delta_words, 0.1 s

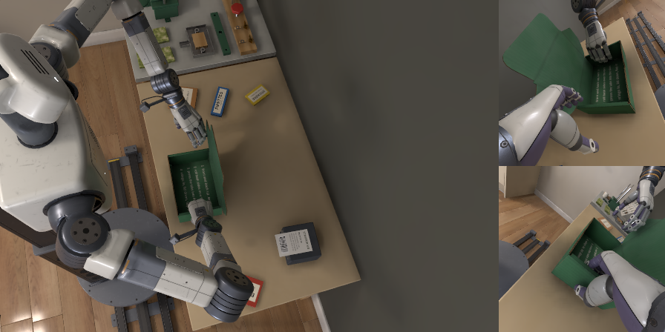R -73 1451 419, -2 100 7, -30 -8 95, 3, tips 16 40 122, 21 58 125, 4 58 125, -12 58 120, -27 59 109. L -115 1362 691, 4 100 -4, -68 5 73, 84, tips 15 3 125, 21 -96 126, 4 -96 125, -12 -97 121, -28 -95 107. Base. Camera 2268, 7 92 39, 100 -8 0

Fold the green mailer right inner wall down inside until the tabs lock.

R right 36 away 11 ccw 1 close 3t503527486i499482492m501492496r500499500l500500500 L right 16 away 54 ccw 4 tipright 1 close 1t500500500i500500500m500501500r500500500l500498499 B500500500
